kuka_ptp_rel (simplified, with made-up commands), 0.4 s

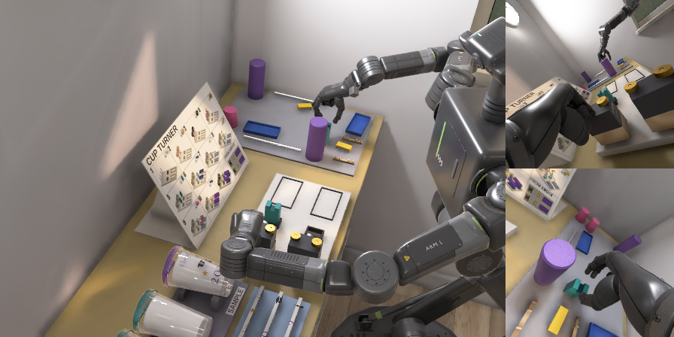R joints 106 121 -114 133 50 -59 49, 270 -492 914, 1 1 -100, 89 -45 0, 38, tips 15 20 124, 24 73 125, 6 73 126, -10 41 66, -21 39 59. L joints 68 18 -64 43 133 -83 -91, 536 36 917, -16 -52 -84, 18 82 -54, 0, tips 21 -44 80, 17 -51 125, 6 -43 75, -10 -40 67, -22 -39 60. Torso joints 299. Base. Camera 669 1136 2029, -8 -77 -63, -100 6 6

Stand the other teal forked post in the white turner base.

R: PTP_REL {A1 1.05, A2 -1.33, A3 -8.81, A4 -2.37, A5 -7.85, A6 4.56, A7 4.15}
R: GRIP(38.1)
L: PTP_REL {A1 0.06, A2 0.11, A3 0.01, A4 0.24, A5 0.01, A6 0.06, A7 0.16}
SET_torso({t1 -0.8})
